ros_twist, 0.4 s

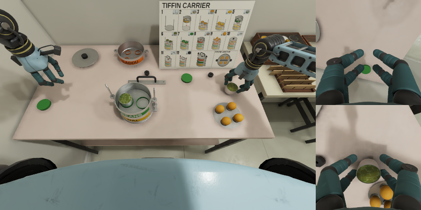R 502 -377 40, 0 0 -100, -70 -72 0, 43, tips 19 -30 131, 19 30 131, -19 33 132, -19 -33 132. L 443 399 161, 0 0 -100, -95 -32 0, 17, tips 18 17 131, 19 -17 131, -19 -17 131, -19 17 131. Base. Head 0 63. Camera 117 0 575, 45 0 -89, 0 -100 0

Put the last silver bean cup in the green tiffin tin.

right_twist: {linear: {x: -0.033, y: 0.132, z: 0.112}, angular: {x: 0.00, y: -0.01, z: 0.42}}
right_gripper: {position: 0.044}
right_thumb: {thumb_x: 0.000, thumb_y: 0.000, thumb_z: 0.000}
right_index: {index_x: 0.000, index_y: 0.000, index_z: 0.000}
right_middle: {middle_x: 0.000, middle_y: -0.007, middle_z: -0.002}
right_ring: {ring_x: 0.000, ring_y: 0.005, ring_z: -0.002}
left_twist: {linear: {x: 0.000, y: 0.000, z: 0.000}, angular: {x: 0.00, y: 0.00, z: 0.00}}
left_gripper: {position: 0.017}
left_thumb: {thumb_x: 0.000, thumb_y: 0.000, thumb_z: 0.000}
left_index: {index_x: 0.000, index_y: 0.000, index_z: 0.000}
left_middle: {middle_x: 0.000, middle_y: 0.000, middle_z: 0.000}
left_ring: {ring_x: 0.000, ring_y: 0.000, ring_z: 0.000}
cmd_vel: {linear: {x: 0.000, y: 0.000}, angular: {z: 0.000}}
head: {pan: 0.00, tilt: 0.00}
